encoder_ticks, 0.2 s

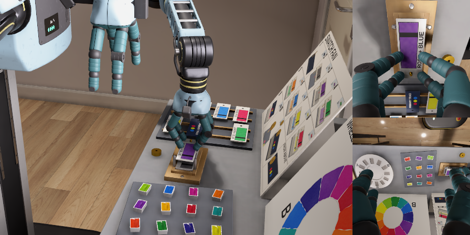R joints 137 79 -107 115 -69 112 129, 366 -348 320, 0 0 -100, 0 100 0, 112, tips 19 -66 131, 19 66 131, -19 66 131, -19 -66 131. L joints 91 -9 -109 62 -79 74 -113, 467 -94 59, -1 1 -100, -100 3 1, 21, tips 19 18 130, 19 -19 130, -19 -19 131, -19 18 131. Torso joints 636. Base. Camera 579 -1092 611, -13 89 -44, 99 16 3
3602,2946,834,3356,1263,3327,3515,112,19,-66,131,19,66,131,-19,66,131,-19,-66,131,3085,1950,808,2755,1144,2895,764,21,19,18,130,19,-19,130,-19,-19,131,-19,18,131,636,0,0,2048

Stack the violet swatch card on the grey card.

3602,2946,834,3356,1263,3326,3515,112,19,-66,131,19,66,131,-19,66,131,-19,-66,131,3078,1946,804,2749,1141,2889,762,6,19,-1,122,19,10,116,-19,10,116,-19,-10,116,636,0,0,2048
